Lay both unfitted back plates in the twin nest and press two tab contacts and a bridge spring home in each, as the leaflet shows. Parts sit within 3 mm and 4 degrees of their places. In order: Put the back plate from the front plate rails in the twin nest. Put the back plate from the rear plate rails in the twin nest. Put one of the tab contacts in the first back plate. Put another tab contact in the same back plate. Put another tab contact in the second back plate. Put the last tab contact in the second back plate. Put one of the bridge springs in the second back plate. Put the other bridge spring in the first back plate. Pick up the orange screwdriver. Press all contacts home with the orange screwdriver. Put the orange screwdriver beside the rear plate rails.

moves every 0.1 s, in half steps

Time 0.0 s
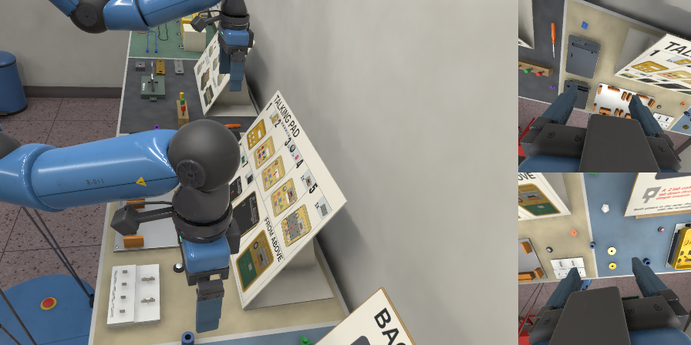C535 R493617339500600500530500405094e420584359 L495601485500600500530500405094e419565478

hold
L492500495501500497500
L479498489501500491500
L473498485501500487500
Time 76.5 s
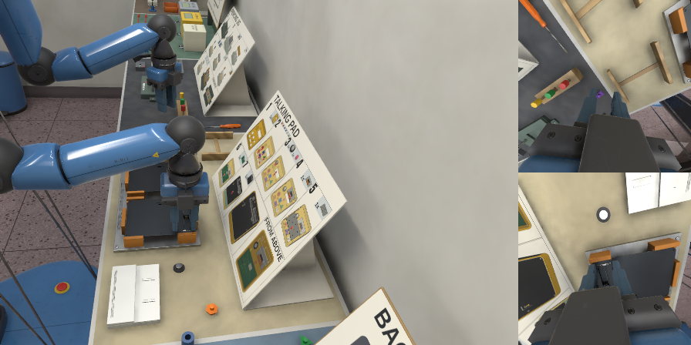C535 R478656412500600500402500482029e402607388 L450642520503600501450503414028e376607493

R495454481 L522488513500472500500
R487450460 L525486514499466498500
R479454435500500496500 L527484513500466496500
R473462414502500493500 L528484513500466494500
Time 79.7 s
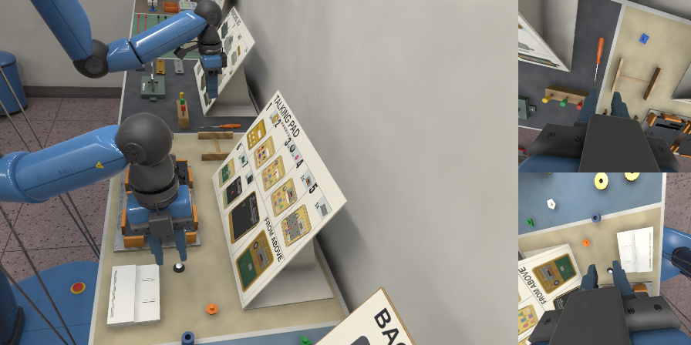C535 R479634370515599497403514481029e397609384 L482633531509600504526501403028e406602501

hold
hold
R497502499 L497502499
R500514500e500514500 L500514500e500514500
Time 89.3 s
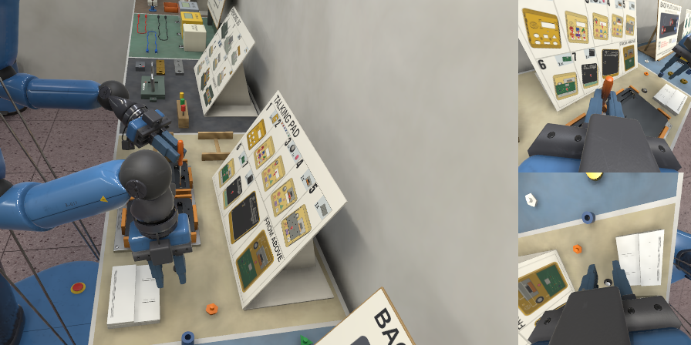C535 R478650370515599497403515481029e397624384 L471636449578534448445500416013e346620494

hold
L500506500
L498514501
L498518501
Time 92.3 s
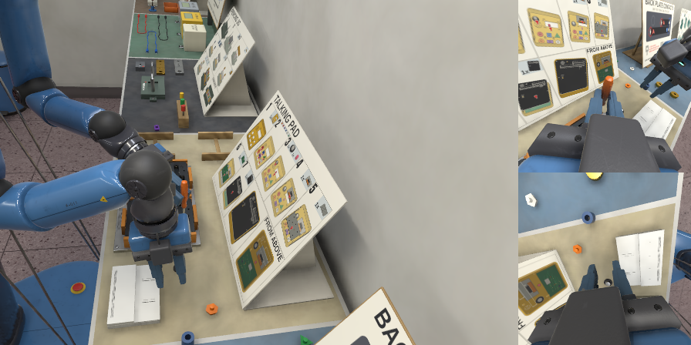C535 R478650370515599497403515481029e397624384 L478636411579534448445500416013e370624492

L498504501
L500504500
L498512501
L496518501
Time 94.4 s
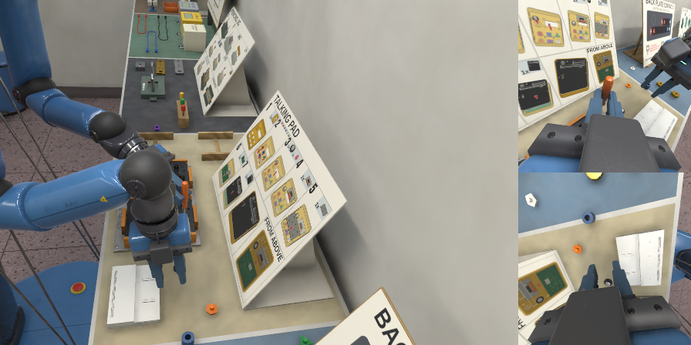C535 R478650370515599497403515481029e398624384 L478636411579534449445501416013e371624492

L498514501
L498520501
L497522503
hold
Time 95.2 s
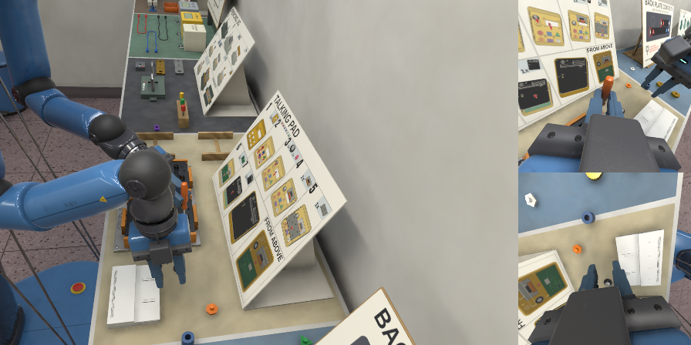C535 R478650370515599497403515481029e397624384 L478637411579533448445501416013e370624492

L500484506
L497486520
L497494536
L497498542
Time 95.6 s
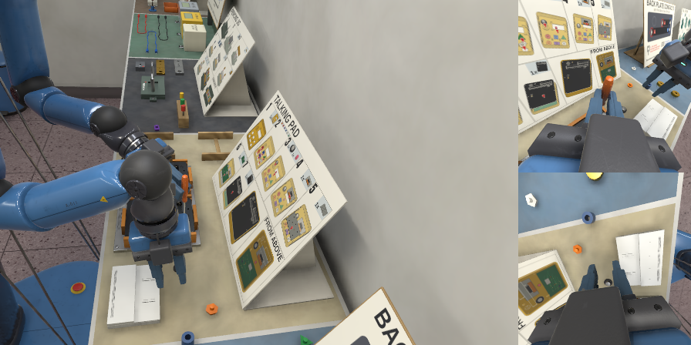C535 R478650370515599498403515481029e398624384 L478635416578534448445501417013e368624493

L498500539
L499504526
L499508513
hold
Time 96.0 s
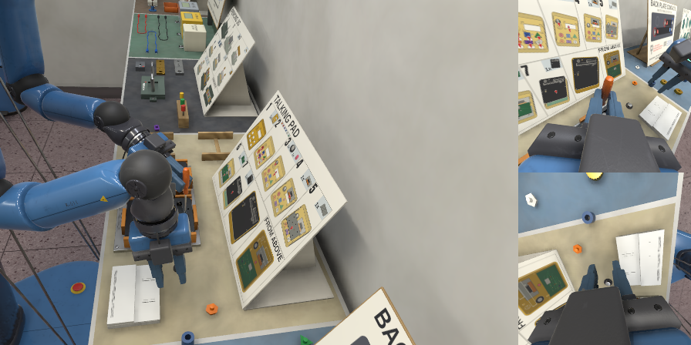C535 R478650370515599497403515481029e397624384 L478636422579534448445501417013e364624495

hold
hold
L501502502
L503506503
L501506504
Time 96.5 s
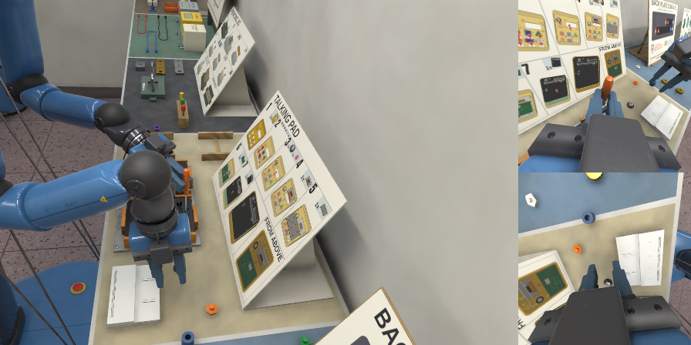C535 R478650370515599497403515481029e398624384 L478636422579534449445501416013e364623495

L498502505
L498500507
L498498507
hold
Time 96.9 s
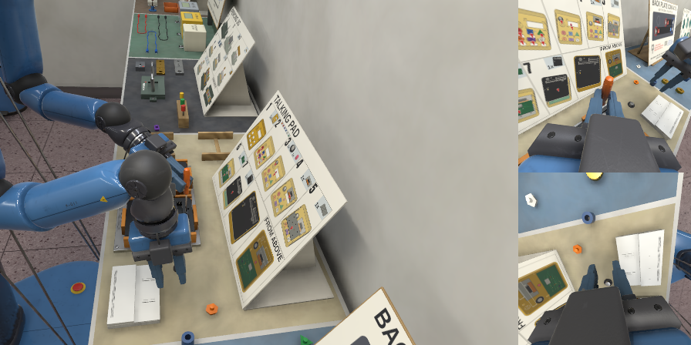C535 R478650370515599498403515481029e397624384 L478637423579534448445500417013e363623495

hold
L500500500
L501498497
L500498494
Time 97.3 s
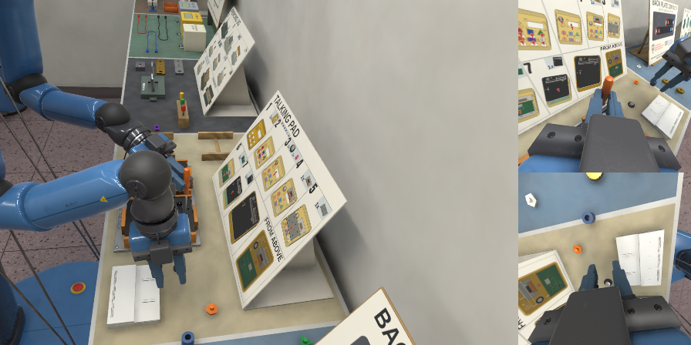C535 R478650370515599497403515481029e398624384 L478636423579534448445501416013e364623495

L501500491
L502502493
hold
L499500503
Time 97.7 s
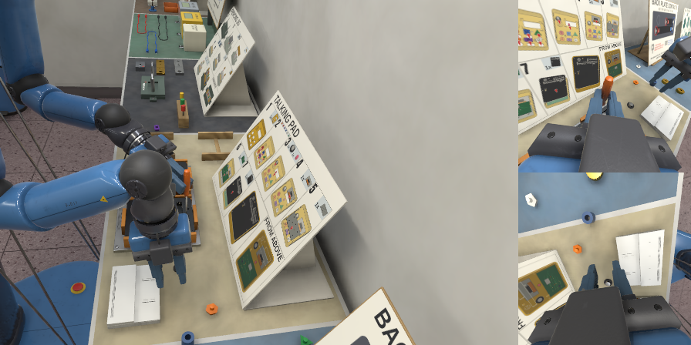C535 R478650370515599497403515481029e397624384 L478637422579534449445501416013e365624495

L498500507
L497500510
L497500508
L500500504
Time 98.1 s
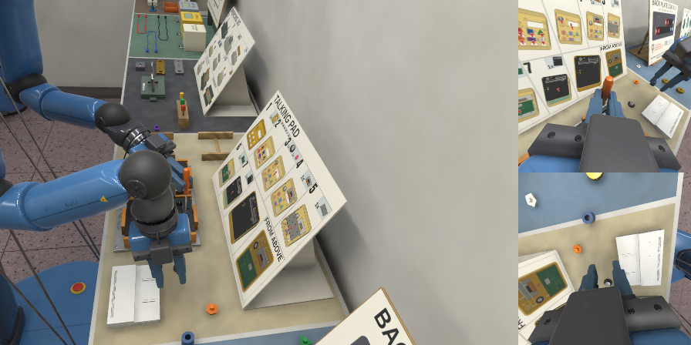C535 R478650370515599497403515481029e397624384 L478637423579534448445500417013e363623495

L500500504501500502500
L499500503
hold
hold
hold
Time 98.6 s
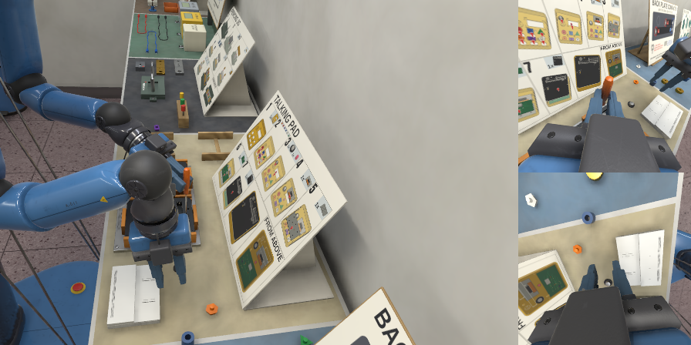C535 R478650370515599497403515481029e397624384 L478637424578534448445500417013e363623495

hold
L499510503
L497516503
L497518503
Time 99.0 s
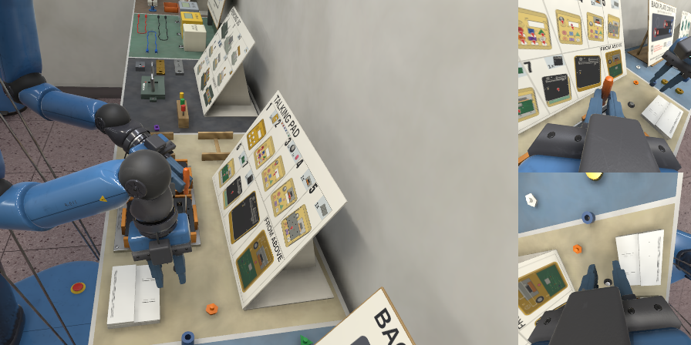C535 R478649370515599497403515481029e397624384 L477637424579532448445500417013e363623496

hold
hold
hold
L501514502
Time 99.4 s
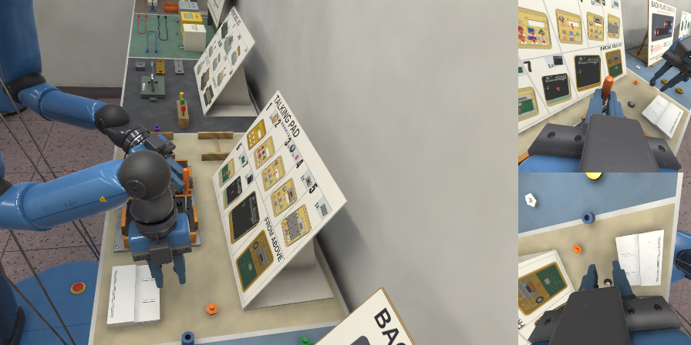C535 R478650370515599497403515481029e397624384 L477637424579532448445500417013e363623496

L500506500
L501498497
L503490497
L499484498
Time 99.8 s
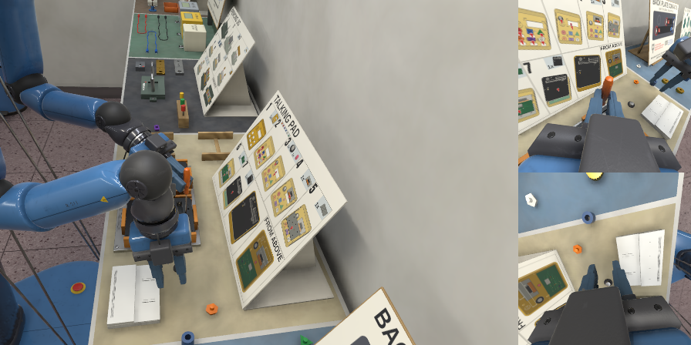C535 R479650370515599497403515481029e398624384 L478636423578535448445500417013e364623495

L491486514
L481492533
L477498541
L479500540
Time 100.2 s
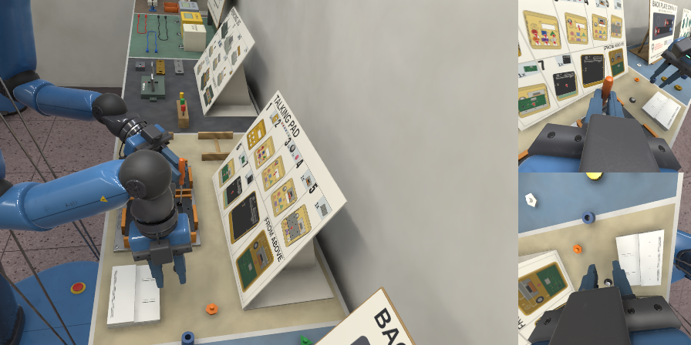C535 R478650370515599497403515481029e398624384 L474635430578535448445500417013e358622497

L487502528
L492506514
L498506505
hold
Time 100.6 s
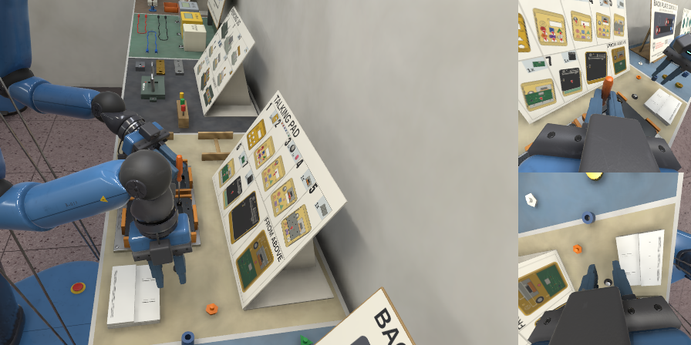C535 R478650370515599497403515481029e397624384 L472636433578534448445500417013e354622498

L500500500
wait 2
L500502500
L500506500
L499506503
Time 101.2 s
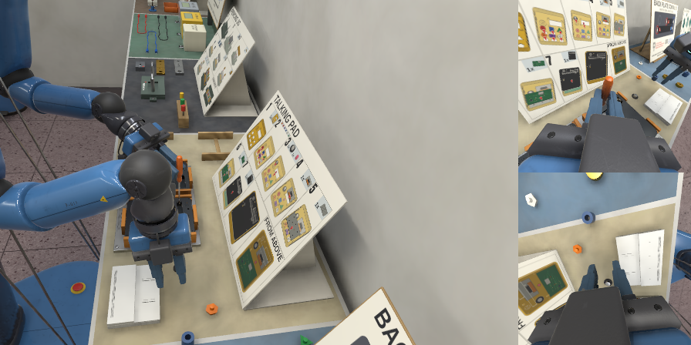C535 R478650370515599497403515481029e397624384 L472636433578534448445500417013e354622498

L498502505
L498500507
L498500507
hold
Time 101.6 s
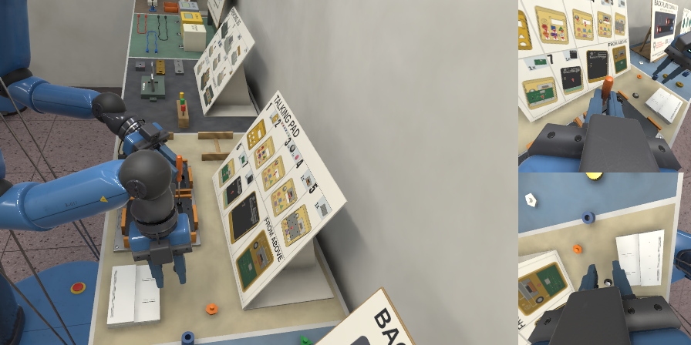C535 R478650370515599497403515481029e397624384 L472637434578534448445500417013e354621498

L499500503502500499500
hold
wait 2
L500500500
L498508501
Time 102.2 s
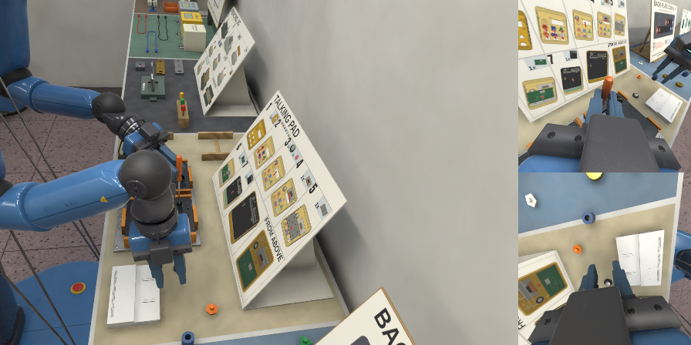C535 R478650370515599498403515481029e398624384 L472637434578534448445500417013e353621498

L497516503
L497516503
hold
hold
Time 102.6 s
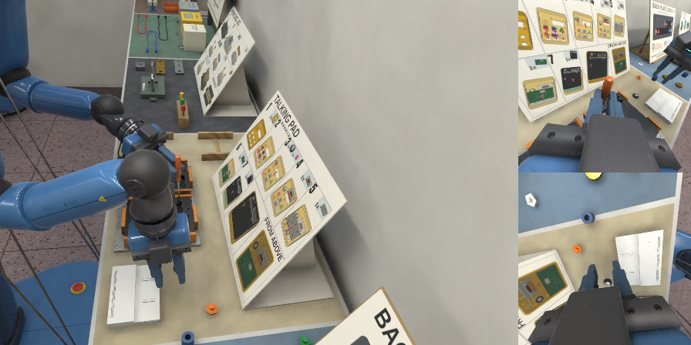C535 R478649370516599497403515481029e397624384 L471637435579532448445500417013e353621499

hold
L502504499
L504496499
L503488497
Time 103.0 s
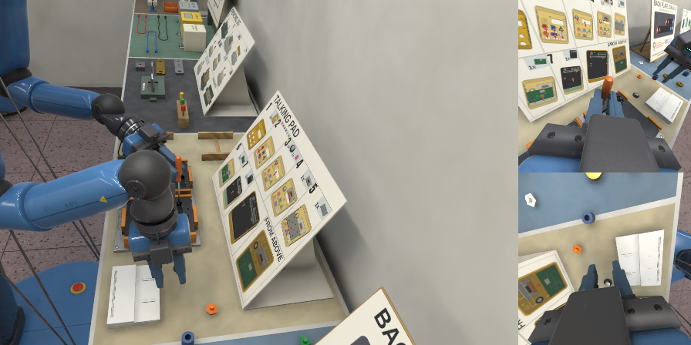C535 R478650370515599497403515481029e397624384 L472637434578534448445500417013e353621499

L502482495
L500490494
L500502496
hold
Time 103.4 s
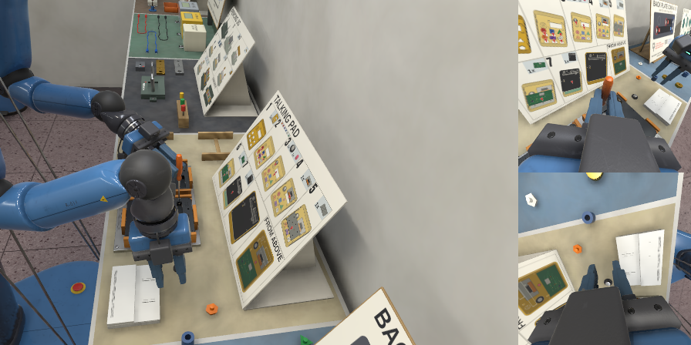C535 R478650370515599497403515481029e398624384 L472635433578534448445501417013e354622498

hold
hold
L500504500
L498506501
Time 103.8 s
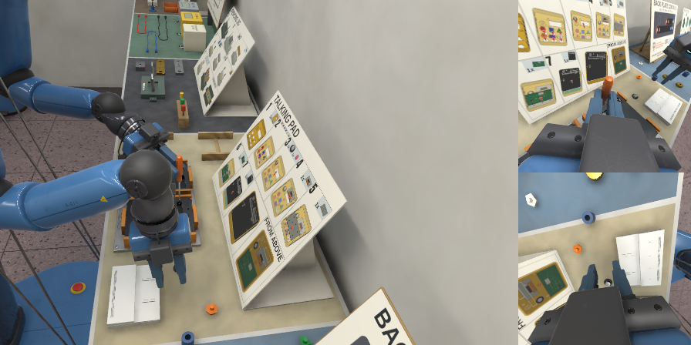C535 R478650370515599497403515481029e398624384 L472636433578534448445501417013e354622498

L497504503
L498502505
L500500506
L500498506
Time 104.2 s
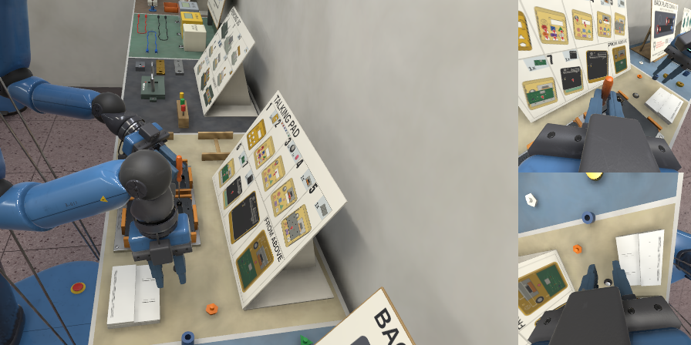C535 R478650370515599497403515481029e397624384 L472637434578534448445500417013e354621498

hold
L499500503
hold
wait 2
L498500501
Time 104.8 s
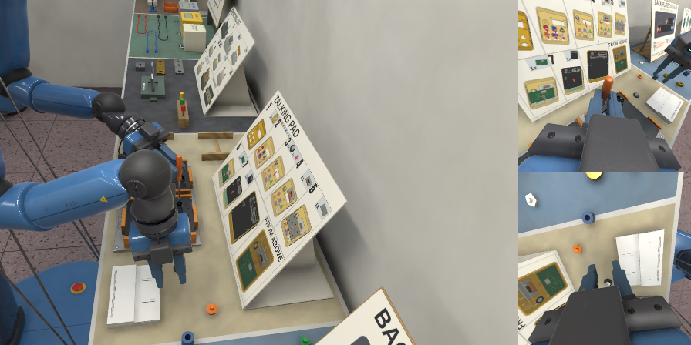C535 R478650370515599497403515481029e397624384 L472637435578534448445501417013e353621498

hold
L501500502
hold
L500500500
hold
